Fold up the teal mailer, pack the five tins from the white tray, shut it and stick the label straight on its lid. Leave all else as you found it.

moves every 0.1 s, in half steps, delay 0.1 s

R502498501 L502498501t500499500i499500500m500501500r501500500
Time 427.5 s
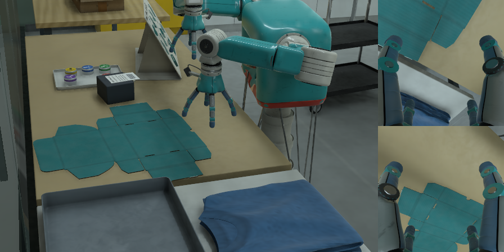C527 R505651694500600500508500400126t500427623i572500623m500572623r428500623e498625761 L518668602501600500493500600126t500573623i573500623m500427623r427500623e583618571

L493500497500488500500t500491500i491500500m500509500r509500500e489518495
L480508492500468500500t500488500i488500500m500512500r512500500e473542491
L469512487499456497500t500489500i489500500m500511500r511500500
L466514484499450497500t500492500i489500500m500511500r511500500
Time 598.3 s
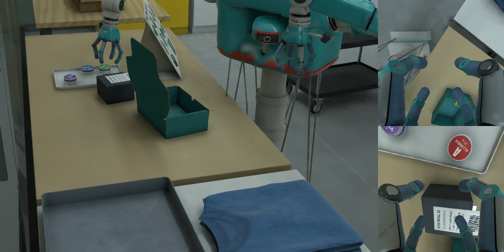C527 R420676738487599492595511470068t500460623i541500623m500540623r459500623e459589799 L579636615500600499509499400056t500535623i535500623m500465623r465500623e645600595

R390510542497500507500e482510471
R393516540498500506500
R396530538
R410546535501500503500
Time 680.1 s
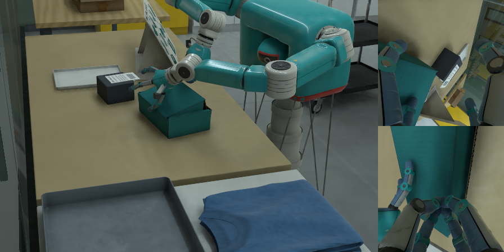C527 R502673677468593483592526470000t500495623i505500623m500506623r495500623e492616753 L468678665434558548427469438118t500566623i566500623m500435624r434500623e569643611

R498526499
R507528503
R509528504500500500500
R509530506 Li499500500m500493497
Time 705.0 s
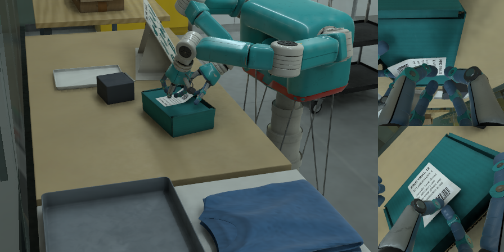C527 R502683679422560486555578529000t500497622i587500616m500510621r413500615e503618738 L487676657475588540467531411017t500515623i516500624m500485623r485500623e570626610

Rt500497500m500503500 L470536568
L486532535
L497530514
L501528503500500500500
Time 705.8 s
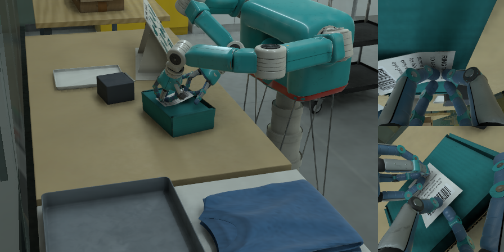C527 R502683679422560486555578529006t500494622i587500616m500513622r413500615e503618737 L481686669474588540467530411013t500511621i511500621m500485623r485500623e561632619

Lt500507503i507500503
Lt500508504
Lt500509504i509500504
Lt500510505
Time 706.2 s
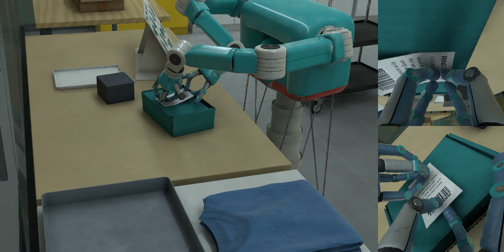C527 R502683679422560486555578529006t500494622i587500616m500513622r413500615e503618737 L481686668474588539467530411012t500511621i511500621m500485623r485500623e561633619

Li510500505
R498496499 Lt500512506i511500505
Li512500505
R498496499m500499500 Lt500514506i513500505
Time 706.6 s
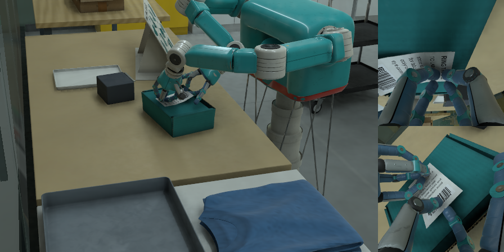C527 R502683679422560486555578529006t500494622i587500616m500513622r413500615e503618738 L481686668474588539467530411013t500511621i511500621m500485623r485500623e561632619

Li514500505
Lt500515506i515500505
Lt500516507i515500506
R498496499502500494500t500492501i503500498m500505501r497500498 Lt500517507i516500506
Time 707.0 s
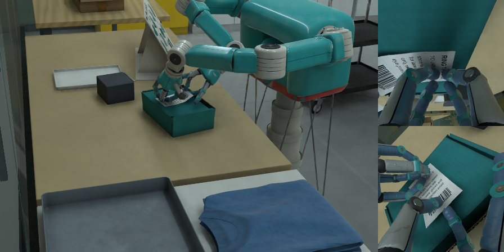C527 R502683679422560486555578529005t500494622i587500616m500512622r413500615e503618738 L481686669473588539467530411013t500511621i512500621m500485623r485500623e561632619

R496494498505498483500t500491501i506500495m500507501r494500496 Lt500517506i516500506
R496494498509498473500t500492501i507500494m500508501r493500495 Lt500517506i516500505
R496496498512500470500i506500495m500507501r494500495 Lt500518506i516500505
R498498499513498469500e486498518 Li517500505
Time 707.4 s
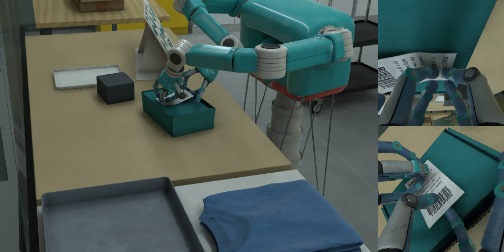C527 R501682679431571488565569533020t500485623i592500611m500519623r407500612e500617740 L481686669474588540467530411014t500513622i513500622m500485623r485500623e561632619

R498496499513498469500i502500499 Lt500519506
R496496500512498470500i502500499m500497500r498500499 Li517500505
R497498501511498474500m500494500 Lt500519505i517500505
R499498502508498480500 L503522499
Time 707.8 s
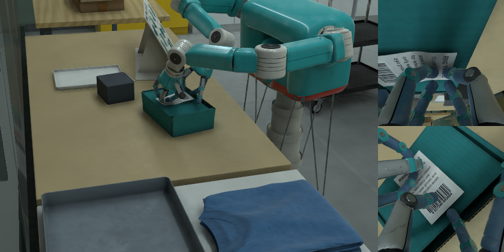C527 R501683679448585495578549540023t500484623i596500609m500521623r404500608e498618744 L481685669474588540467530411015t500513622i514500623m500485623r485500623e561632619

R500498500507500483500 Lt500519505i517500505
R500498500505500489500r499500499 Li517500506
Li518500506
hold
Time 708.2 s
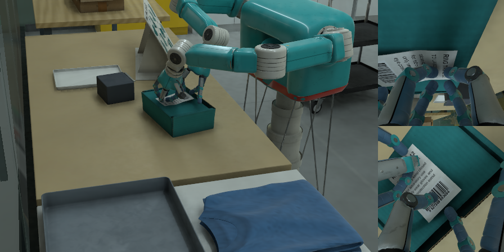C527 R502683679458591499582539542019t500484623i596500609m500516623r405500610e496619745 L481685669474588540467530411017t500515622i515500623m500485623r485500623e561632619

hold
hold
Lt500517506
R498500499 Lt500516506
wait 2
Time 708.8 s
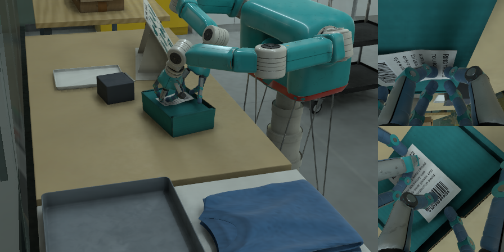C527 R502683679457591499582539542018t500484623i596500609m500516623r405500610e496619745 L481685669474588540467530411017t500515623i515500623m500485623r485500623e561632619

Lt500515505i518500505
hold
R502492501t500495500m500504500
R513462512498500499500t500487500m500512500 Li519500505
R520434530496502498500t500480500m500520500 L503520497t500514505
R505434556491510496500 L503500497
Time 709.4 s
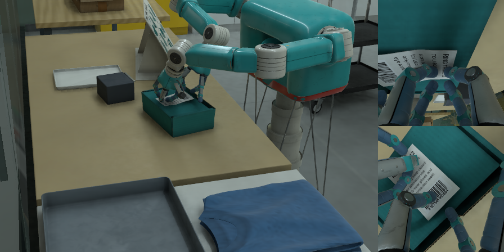C527 R503680680458591498582539541027t500479623i596500609m500520623r405500610e496617746 L481685669474588540467530411017t500515623i515500623m500485623r485500623e561632619

R485452578486516492500 L508480501
R472464590482520491500 L531474515i515500504
R470468596480520490500 L555478529t500502501i508500502
R471468598478520491500 L545496523t500490497i491500498
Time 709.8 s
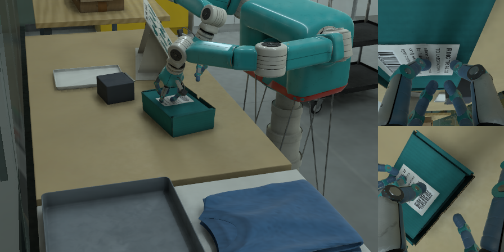C527 R501669695462592493588539529059t500464623i596500609m500536623r405500610e489611763 L484683670475588539467531411029t500528627i530500628m500485623r485500623e562630618

R471470598478522491500e483490631 L518518509t500488496i485500496
R467472597480522490500e495490634 L502528501i485500496
R470472589482520491500 L502524501t500495498i491500497
R483480558489512495500 L502520501t500498499i496500499
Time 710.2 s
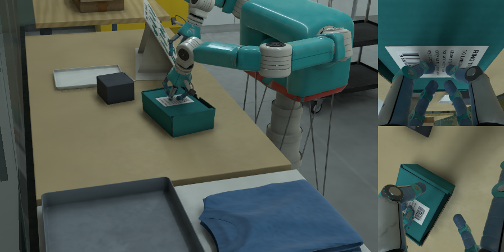C527 R494663715466593484593535509060t500464623i596500609m500537623r405500610e485609791 L489685673475588540467531411019t500517624i518500624m500485623r485500623e564630615

L502520501
R500498500 L503518499
L503512499t500504502i503500501
L504492502t500506503i505500502
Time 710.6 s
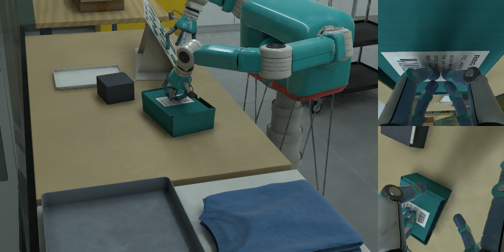C527 R492661723467593481594534502060t500464623i596500609m500537623r405500610e485609802 L489686673474588540467530411013t500511621i511500621m500485623r485500623e565631615

L509472504t500507504i506500503
L536464519t500506504
R502496501 L560472533t500501501i501500501
L546496525t500498499i500500499e513480488
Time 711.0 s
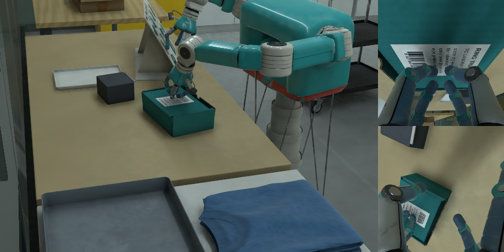C527 R492661723468593481594533502060t500464623i596500609m500537623r405500610e486609802 L492683675475588540467531411019t500517624i516500624m500485623r485500623e566628614

L518520509i499500499e503498497
L501526503e497512501
L502524501e498518499
L502516501
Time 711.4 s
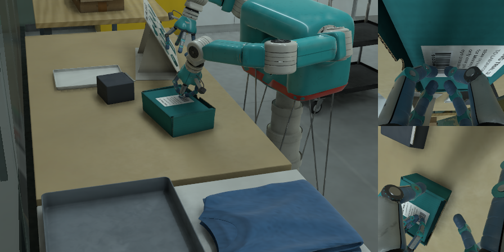C527 R492661723468593481594533502060t500464623i596500609m500537623r405500610e485609802 L498685678475588540467531411017t500516624i515500623m500485623r485500623e567627613

L502516501
L502516501
Lt500504502i503500502
Lt500506503
